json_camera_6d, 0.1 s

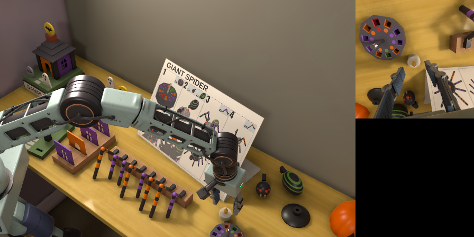R 141 247 1299, 10 61 78, -84 -37 40, 55. Base. Camera 1131, 0 -73 -68
{"arm": {"position": [0.141, 0.247, 1.299], "rotation": [-0.538, 0.698, -0.472, -0.836, -0.374, 0.401], "gripper": 0.055}, "base": [0.000, 0.000, 0.000]}

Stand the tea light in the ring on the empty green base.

{"arm": {"position": [0.142, 0.262, 1.313], "rotation": [-0.539, 0.698, -0.472, -0.836, -0.374, 0.401], "gripper": 0.055}, "base": [0.000, 0.000, 0.000]}
